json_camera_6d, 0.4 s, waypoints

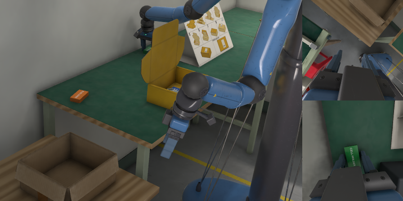R -13 -280 2394, 4 77 64, 87 28 -40, 51. L 49 140 1325, -33 82 47, 13 -45 88, 64. Base. Camera 870, 8 -89 -46
{"right": {"position": [-0.013, -0.280, 2.394], "rotation": [0.485, -0.574, 0.660, 0.873, 0.282, -0.397], "gripper": 0.051}, "left": {"position": [0.049, 0.140, 1.325], "rotation": [-0.935, -0.353, -0.040, 0.133, -0.452, 0.882], "gripper": 0.064}, "base": [0.000, 0.000, 0.000]}

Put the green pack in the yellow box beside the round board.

{"right": {"position": [-0.013, -0.280, 2.394], "rotation": [0.477, -0.577, 0.663, 0.878, 0.283, -0.386], "gripper": 0.045}, "left": {"position": [0.049, 0.140, 1.325], "rotation": [-0.935, -0.353, -0.040, 0.133, -0.452, 0.882], "gripper": 0.064}, "base": [0.000, 0.000, 0.000]}
